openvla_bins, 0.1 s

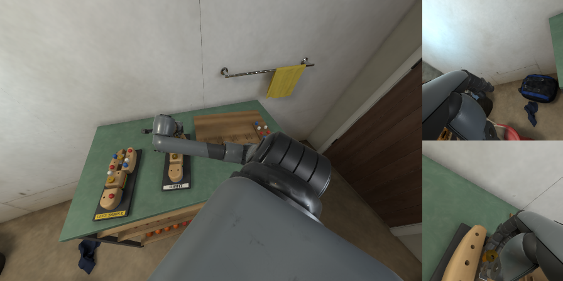R -183 -14 731, 0 64 77, 6 -77 63, 16, tips 18 30 124, 25 63 124, 6 64 124, -14 43 56. L -559 331 77, 0 64 77, 79 47 -39, 96, tips 17 13 122, 29 -106 123, 6 -107 125, -18 -107 121. Base. Head -52 50. Camera 629, 0 -64 -77

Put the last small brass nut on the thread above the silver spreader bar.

128 128 128 127 139 143 5 128 128 128 128 128 128 128 128 128 128 128 128 128 128 128 128 128 128 255 128 128 128 128 128 128 128 128 128 128 128 128 128 128 128 128 128
